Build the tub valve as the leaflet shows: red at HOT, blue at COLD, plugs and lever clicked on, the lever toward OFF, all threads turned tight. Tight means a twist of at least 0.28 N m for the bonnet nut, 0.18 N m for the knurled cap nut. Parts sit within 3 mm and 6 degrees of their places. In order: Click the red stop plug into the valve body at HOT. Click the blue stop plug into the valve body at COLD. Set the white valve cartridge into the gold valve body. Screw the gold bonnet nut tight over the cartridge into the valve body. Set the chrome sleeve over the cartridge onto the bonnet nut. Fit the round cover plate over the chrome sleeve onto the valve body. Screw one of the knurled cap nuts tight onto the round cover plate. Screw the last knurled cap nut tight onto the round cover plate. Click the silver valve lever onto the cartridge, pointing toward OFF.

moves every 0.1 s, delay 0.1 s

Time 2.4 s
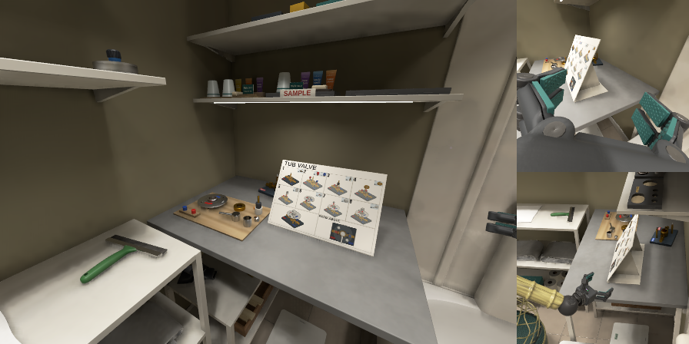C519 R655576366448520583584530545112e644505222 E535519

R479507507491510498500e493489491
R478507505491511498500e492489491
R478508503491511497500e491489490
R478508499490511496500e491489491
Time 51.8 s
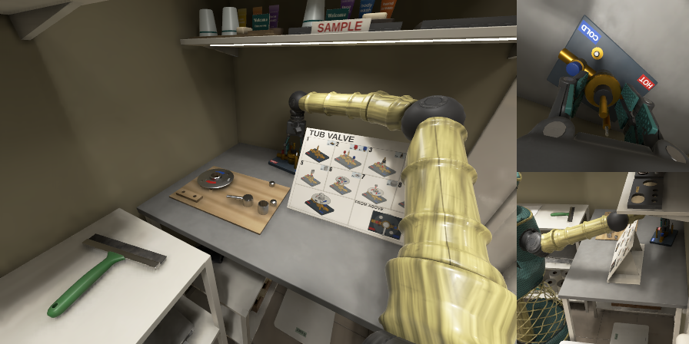C531 R541603470500600500409500542058e601535366 E470531

R499499499500551500500
R499499499500550500500
R499499499500550500500
R499499499500551500500
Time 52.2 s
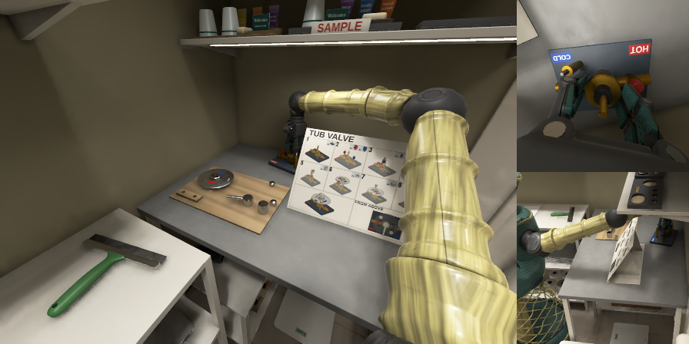C531 R541603470500600501465499594058e599531365 E470531

R499499499500552500500e492487498
R499499499500553500500
R499499499500553500500
R499499499500552500500
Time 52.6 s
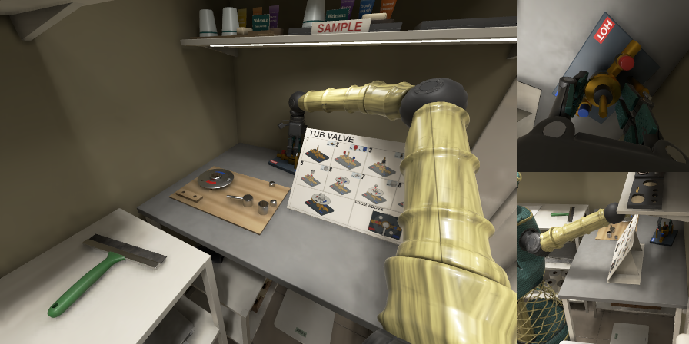C531 R541603470500600501543500590058e596526364 E470531

R499499499500553500500e488486498
R499499499500553500500
R499499499500553500500
R499499499500554500500
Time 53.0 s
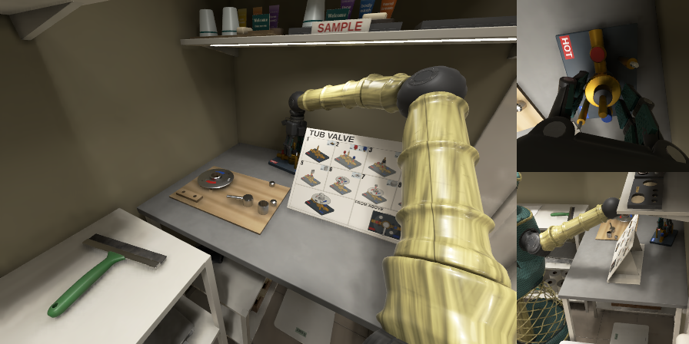C531 R541603470500600501595500532058e591521363 E470531

R499499499500554500500e484484497
R499499499500553500500
R499499499500553500500
R499499499500553500500e481485497
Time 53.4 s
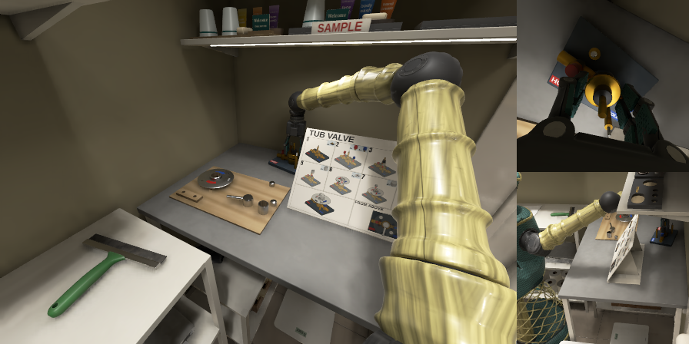C531 R541603470500600501588500452058e585514362 E470531

R499499499500553500500
R499499499500553500500
R499499499500553500500e476486497
R499499499500553500500
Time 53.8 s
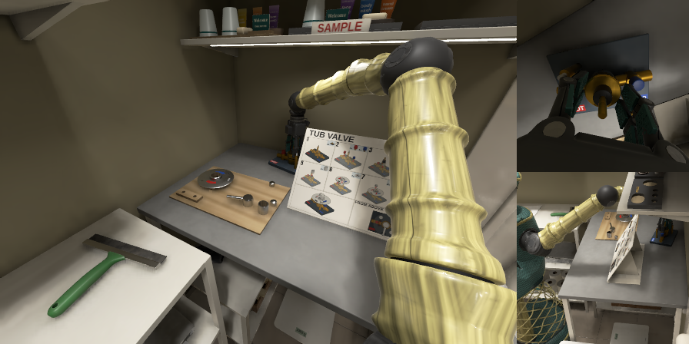C531 R541603470500600500525500403058e576508361 E470531

R499499499500553500500
R499499499500553500500
R499499499500544499500
R499499499500528499500e492497500
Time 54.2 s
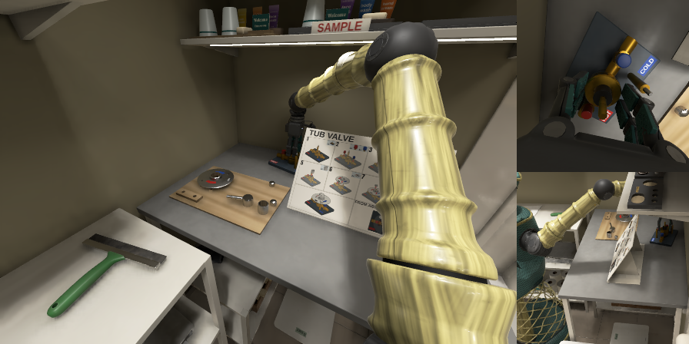C531 R541603470499600501448500414058e566503360 E470531

R499498499500514500500
hold
hold
R499499499500500500510
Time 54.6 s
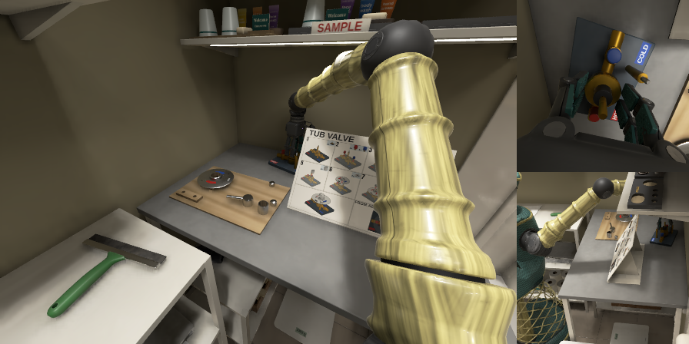C531 R541603470500600501433500426058e564502359 E470531

R499499499500500500504
hold
hold
R500499499500499500500e504502500
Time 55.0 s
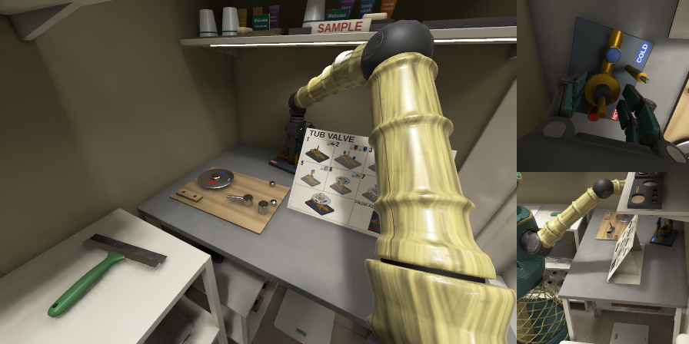C531 R541603470500600501433500426063e564502360 E470531

R500497499500497500500e508503500
R500496499500491500500e514505501
R500496500500476500500e523509502
R500498500500460500500e527512503
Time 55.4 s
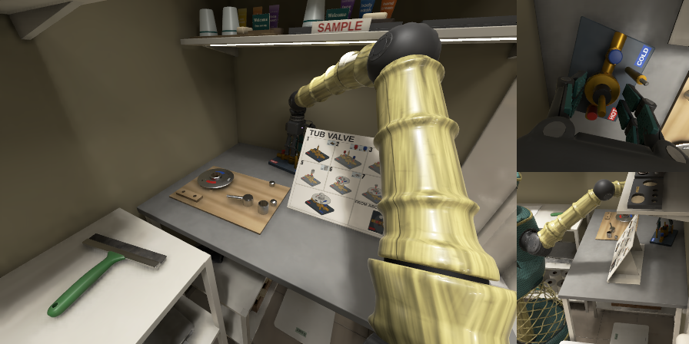C531 R541602470500600500442500419063e567503360 E470531

R500500500500452500500
R499500499500449500500
R499499499500447500500
R500499499500447500500
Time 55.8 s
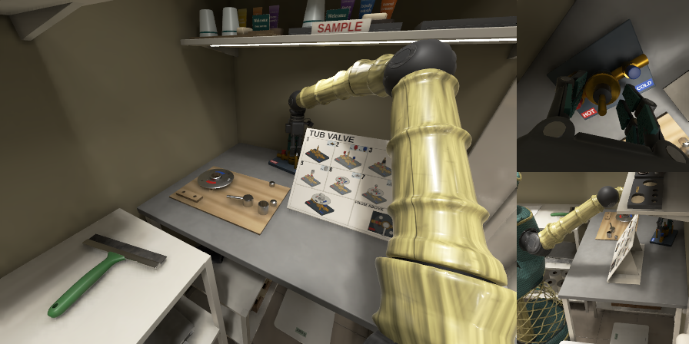C531 R541602470500600500512500401063e578509361 E470531

R500500500500448500500
R499500500500447500500e515513502
R499499499500447500500
R500499499500448500500
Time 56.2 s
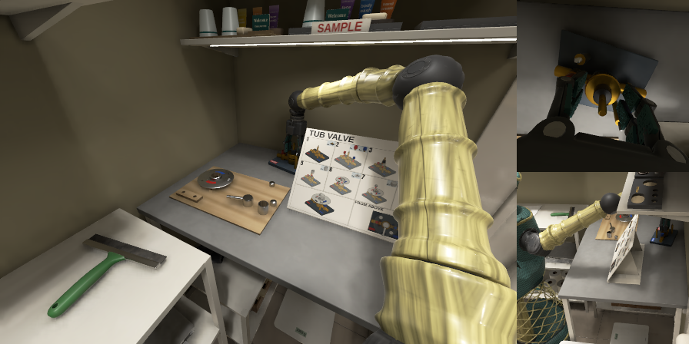C531 R541602470500600500581500441063e586516362 E470531

R500499499500447500500
R500500500500447500500
R499500499500448500500
R499499499500448500500e508511502
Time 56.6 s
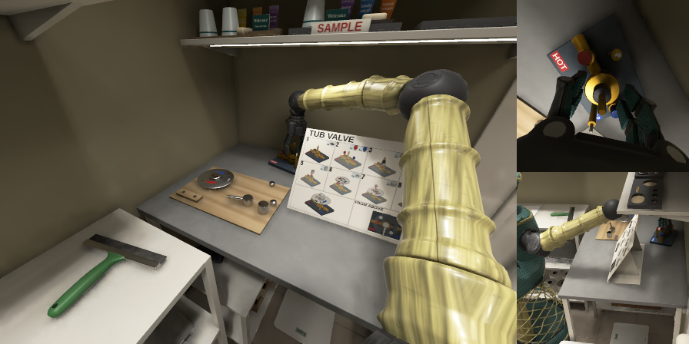C531 R541602470501600501598499517063e593522363 E470531

R500499499499447500500
R499499500499447500500
R499500500500447500500
R500500500500447500500
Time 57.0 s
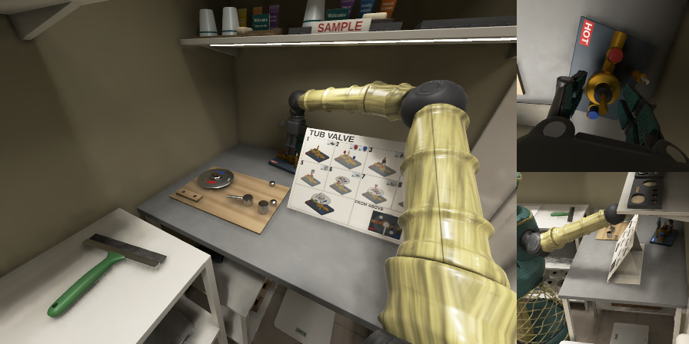C531 R541602470500600500555499583063e596527364 E470531

R500499499500448500500
R499499499500449500500
R499499499500450500500
R500499499500450500500e503506502
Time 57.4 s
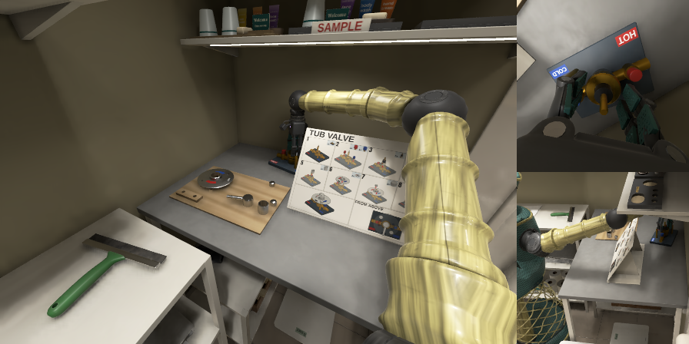C531 R541602470500600501479499598063e599532365 E470531

R499500499499449500500
R498500499500449500500
R498500500500449500500
R499500500500450500500
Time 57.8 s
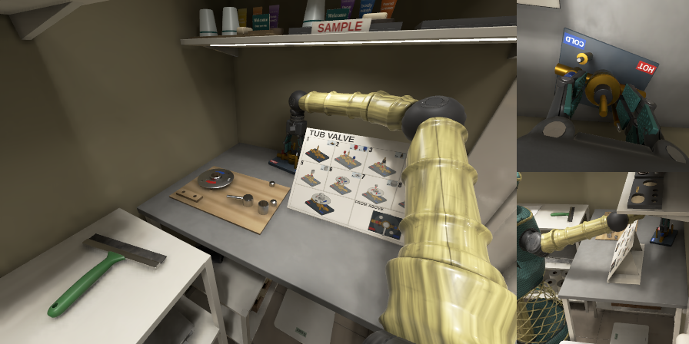C531 R541602470500600501417500555063e601536366 E470531

R499500499500457500500
R500500499500472500500
R500500499500485500500
hold
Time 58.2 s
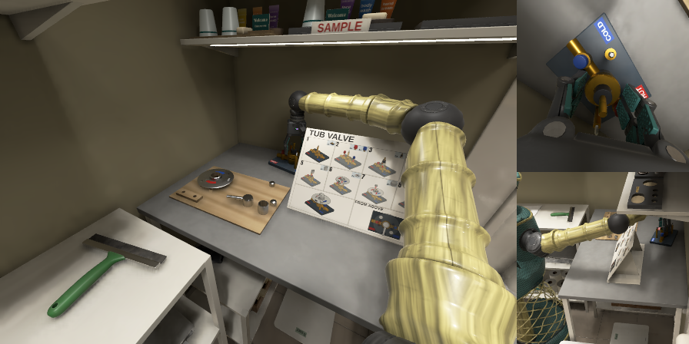C531 R541602470500600500400500504063e602539366 E470531

R499499500500499500500
R499499500500500500493
hold
hold
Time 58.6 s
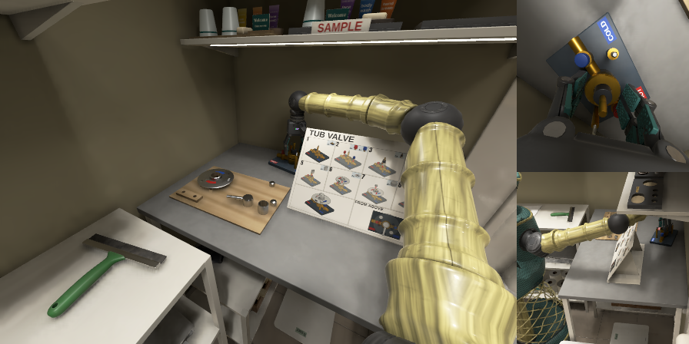C531 R541602470500600500400500501059e602539366 E470531

hold
R499499499500502500500
R499499499500519500500
R499499499500540500500
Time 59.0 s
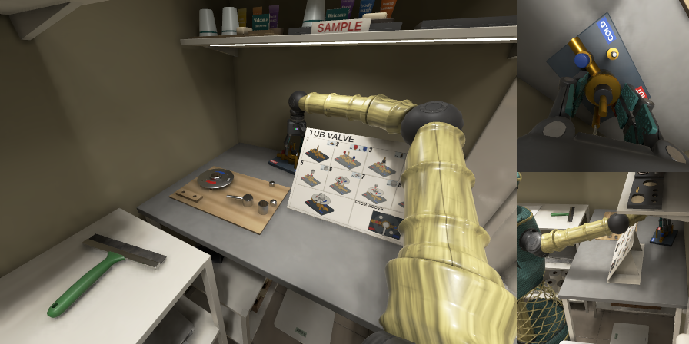C531 R541602470500600500400500506058e602539366 E470531

R499499499500549500500
R499499499500550500500
R499499499500551500500e495489498
R499499499500551500500
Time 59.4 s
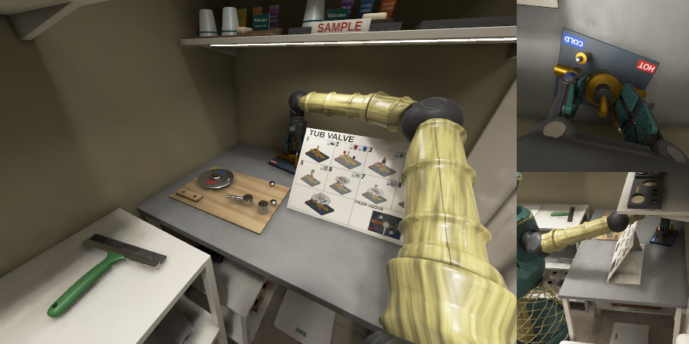C531 R541602470500600500430500572058e601536366 E470531

R499499499500550500500
R499499499500550500500
R499499499500550500500
R499499499500551500500
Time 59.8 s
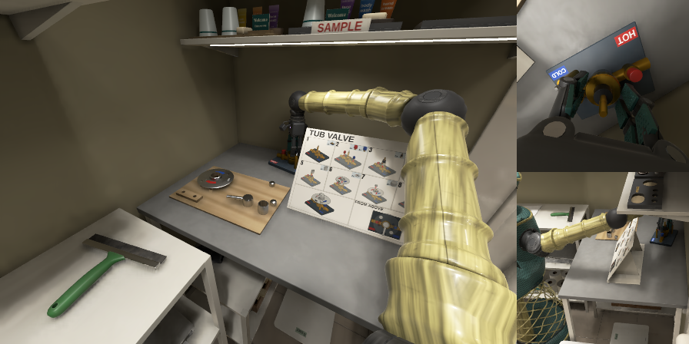C531 R541602470500600500500500600058e599532365 E470531

R499499499500551500500
R499499499500552500500e492487498
R499499499500553500500
R499499499500553500500
